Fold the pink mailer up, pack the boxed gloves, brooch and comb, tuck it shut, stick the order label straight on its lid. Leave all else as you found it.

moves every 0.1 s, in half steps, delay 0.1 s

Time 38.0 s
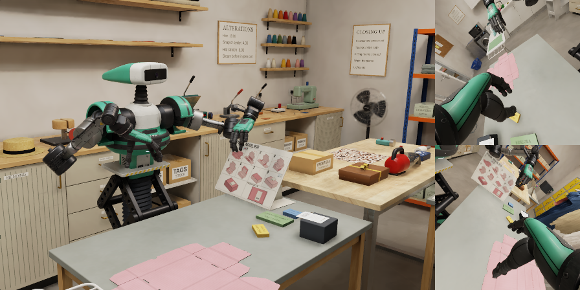C512 R431599623507600506581491558096t515488623i521606624m504606625r487607622l472604602e353601638 L522601702495600494556508582031t515476625i523430626m506430625r490460566l478461559e521597795

B501446501
B502451501
B501458500
B501465500
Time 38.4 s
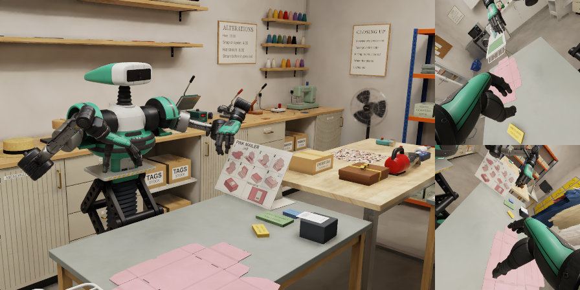C512 R416599607507600506581491558096t515488623i521606624m504606625r487607622l472604602e338601621 L507601686496600494556508583031t515476625i523430626m506430625r490460566l478461559e506597778

B501473500
B501481501
B500490501
hold
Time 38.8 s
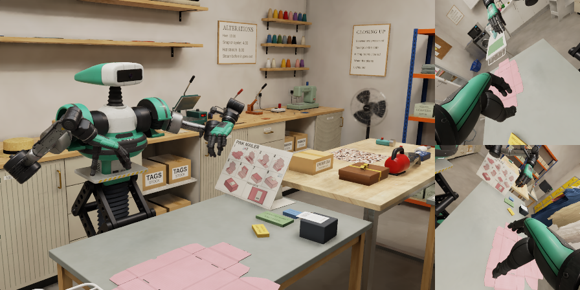C512 R409599599507600506581491558096t515488623i521606624m504606625r487607622l472604602e330601612 L500601679496600494556508583031t515476625i523430626m506430625r490460566l478461559e498597770

hold
hold
hold
hold
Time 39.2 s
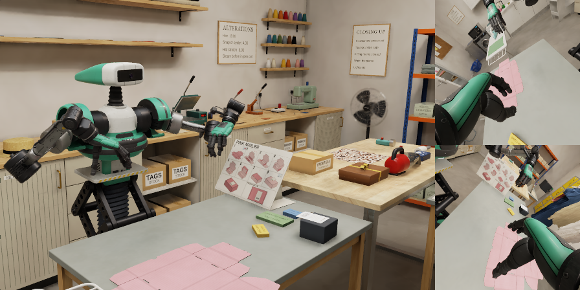C512 R410598600507600506581491558096t515488623i521606624m504606625r487607622l472604602e330601611 L501601679495600493556508583031t515476625i523430626m506430625r490460566l478461559e497597769

hold
hold
hold
Li501499500
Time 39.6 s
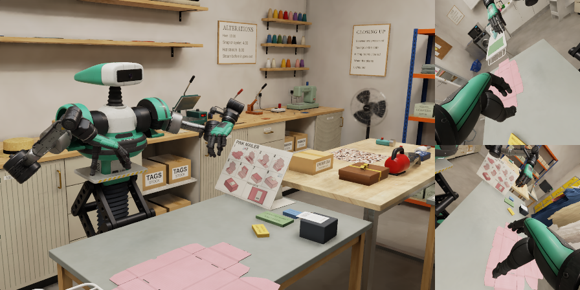C512 R410599600507600506581491558096t515488623i521606624m504606625r487607622l472604602e330601611 L500601679495600493556508583031t515476625i523430626m506430625r490460566l478461559e497597769

Lt500506501i500492502m500505497
Lt500517502i497480502m499518483
Lt499528500i496471499m500526463
Lt500529497i494475496m500516461
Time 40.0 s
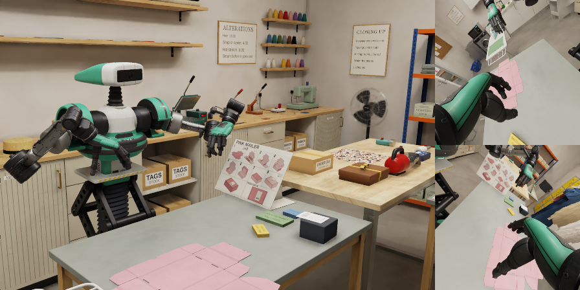C512 R410599600507600506581491558096t515488623i521606624m504606625r487607622l472604602e330601611 L500601679495600493556508583043t515488627i522415628m505445613r490460566l478461559e497597769

Li494485496m501506471
hold
Lm501501494
hold
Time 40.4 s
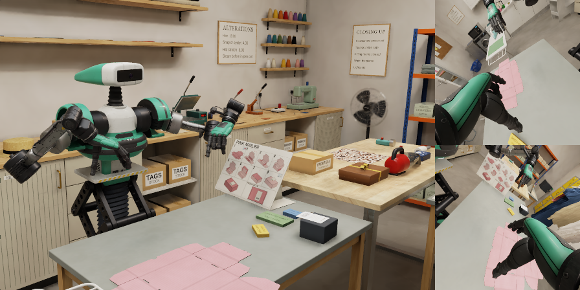C512 R410599600507600506581491558096t515488623i521606624m504606625r487607622l472604602e330601611 L500601679495600493556508583071t515512623i515395624m506456576r490460566l478461559e497597769

hold
Rm500497500
Ri498500500m500480498r500487501l500497502
Ri496500500m500453483r500460494l502476507
Ri495500500m502445459r502440468l506444494
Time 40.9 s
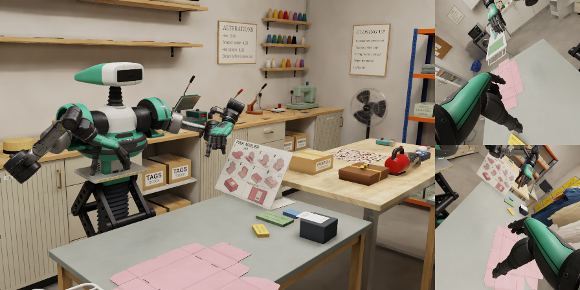C512 R410599600507600506581491558095t515488623i520606624m504591624r487597623l472602604e330601611 L500601679495600493556508583071t515512623i515395624m507457575r490460566l478461559e497597769

Rm503463455r503451451l507441464
Ri498500500m502487469r502478455l504465454
Rr501496477l501493469
Rl500501487
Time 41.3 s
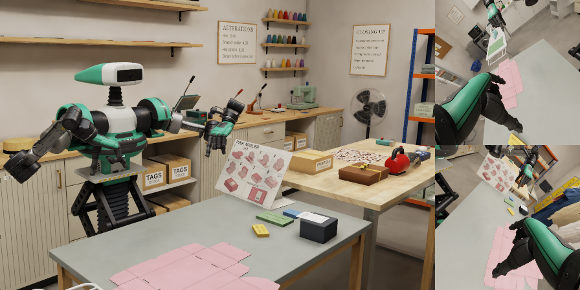C512 R410599600507600506581491558071t515488623i515605624m506544576r490540571l478538568e330601611 L500601679495600493556508583071t515512623i515395624m507457575r490460566l478461559e497597769

Rr500500498
R500500500t500501500i500499500r500501498 L500500500t500499500i500504501
R503520490498498498500t500506502i500494502 L495520486498502498500t500494502i500513502
R506550475496498496500t500511501i500489501 L491548469496504496500t500489501i500517497
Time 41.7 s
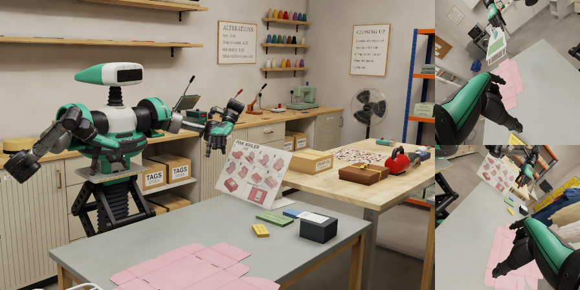C512 R410599599507600505581491558070t515489623i515604624m506544575r490540566l478539560e330601611 L500602679496600493556508583069t515511623i515398624m507457575r490460566l478461559e497597769

R509570463495496494500t500514500i500485498 L486568455495504494500t500486500i500514493
R508574459495496494500t500511497i500489495 L486570451495504494500t500489497i500511486
R509574461495496494500t500509493i500490488 L486570451493504495500t500491492i501511486
R511572463493496495500t500511486i501489485 L486570455493504495500t500489486i501510491
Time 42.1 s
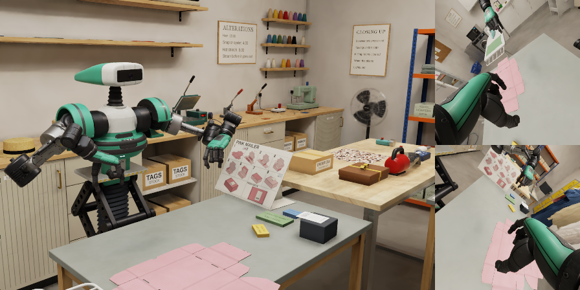C512 R412613592511599503579490561046t515505623i515587621m506544575r490541566l479539560e329606613 L498615669498600490559509581042t515495623i515419614m507457575r490460566l478461559e496602766

R511572465493496495500t500510485i501489488 L486570455493504495500t500490486i500503497
R509572463493496495500t501511490i500497495 L486570455493504495500t501489490i500503499
R509574463493496495500t500504496i500498499 L486570453493504495500t500499501i501504499m500500499
R509572463493496495500t500503499i500497500 L488568453493504495500t499503502i500501500
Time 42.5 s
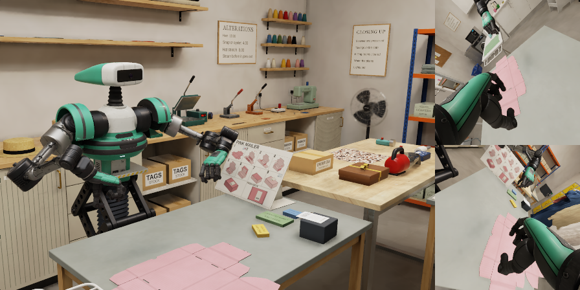C512 R414628584515599499576489564027t516518607i516576608m506544575r490541566l479539560e330610615 L495630659502599486561510578025t516482608i516426608m507457575r490460566l478461559e494608761

R511572463493496495500t500501499i500497499l500500499 L486570453493504495500t500499498i500500501
R511572463493496495500t500499500i500499500 L486570453493504495500t501498496i500499500
R509572463493496495500t500501499i500498499 L486570453493504493500t501498497
R509570461493496493500t501506498i501493498m500500497r500500498l501501498 L488568455493504493500t500498499i500501499
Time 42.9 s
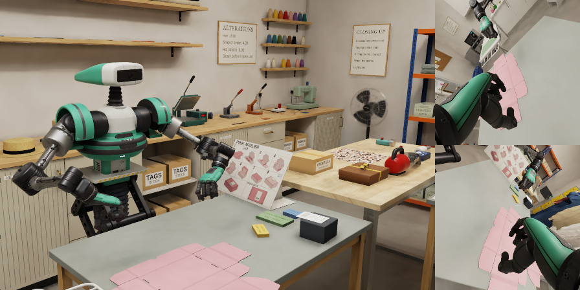C512 R416644576519598496574489566025t516519607i516573607m506544575r490541566l478539559e334614616 L493645649504598482564511576025t516482607i517427608m507456574r490460566l478461559e490615755

R509572463493494493500t501502500i500499500m500499500r500500501l501500500 L486570455493504495500t500494499i501506499m500500499r500500499l501500499e483520469
R511572463493496495500i499502501m500500501r500500501 L486570453493504495500t500497500i500500501m500500501r500500501l501500500
R511572463493496495500t500498501l500500501 L488570453491504495500t501500500r500500501
R509572461493496495500 L488568455491504495500t500501500i499497500l500500501
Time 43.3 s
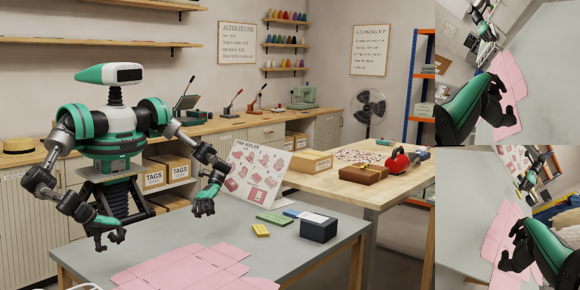C512 R419659568523597493571488569021t517522606i517572607m506543574r490541566l479539559e341617617 L490660639508597478567512573020t516478606i517429608m507457574r490460566l479461559e487619747

R507566467494496497500 L488564461493504495500
R508560477496498496500 L489560467495504494500
R507550487496500498500 L490552479
R504542498 L493544489
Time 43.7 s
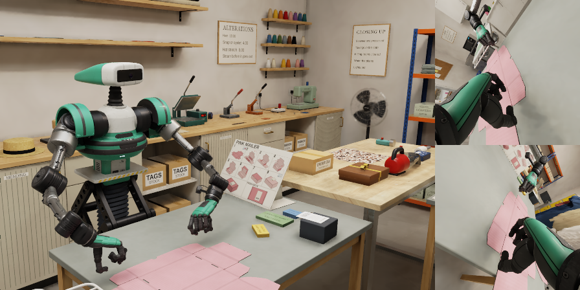C512 R421673562527596491569487571022t517521606i517573608m506544575r490541566l479539559e351617616 L488673630510596474569512571022t516479606i517427607m507457575r490460566l479461560e481624740

R502526504498500500500 L496528496
R500512504
hold
hold
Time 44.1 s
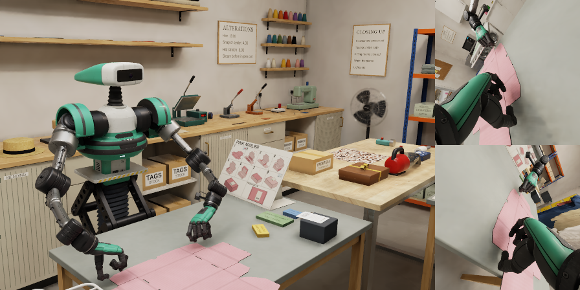C512 R421678562527596490569488571022t517521606i517573608m506544575r490541566l479539559e354618617 L487678630510596474569512571022t516479606i517427607m507457575r490460566l479461560e479625737

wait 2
R500504500 L500504500
R502522504 L500514498
R507534505 L498522496
R505530506 L500522498
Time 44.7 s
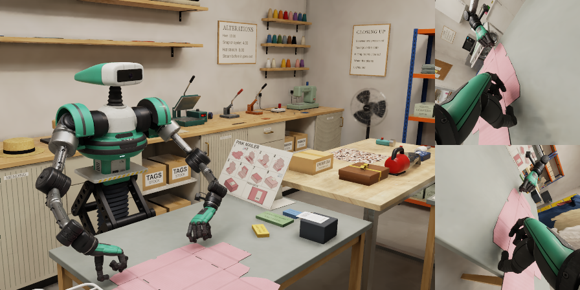C512 R421680562527596490569488571022t517521606i517573608m506544575r490541566l479539559e355618617 L487679629510596474569512571022t516479606i517427607m507457575r490460566l479461560e479626737

R502516502 L500516500
R500508500
hold
R500502500
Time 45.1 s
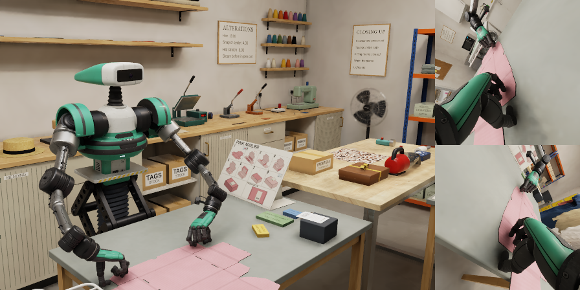C512 R422684563527596490569488571022t517521606i517573608m506544575r490541566l479539559e357619617 L487683629510596473569512571022t516479606i517427607m507457575r490460566l479461560e478626736

hold
hold
L500502500
R500504500 L500504500
L500506500t501500501
Rt500499501
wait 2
R505504506t500499502 L495506494
R509504509 L491506489
